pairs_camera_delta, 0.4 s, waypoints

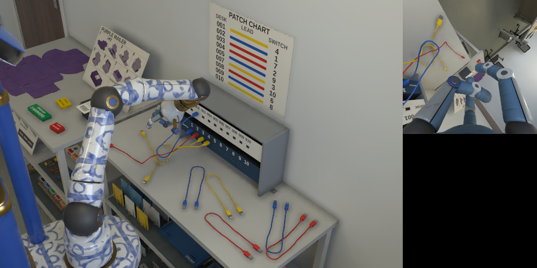R -171 -34 1768, -65 45 61, -69 -68 -25, 30, tips 0 28 102, 18 10 146, -18 11 147. Base. Camera 1291, 0 -80 -59

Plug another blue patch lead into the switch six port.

position x=-3 y=+28 z=-10 rotation rx=-0.1 ry=-21.6 rz=-17.7 thumb thumb_x=+0 thumb_y=+0 thumb_z=-2 index index_x=+0 index_y=+0 index_z=+0 middle middle_x=-1 middle_y=+1 middle_z=+1 | base forward=+0 left=+0 turn_left=+0.0
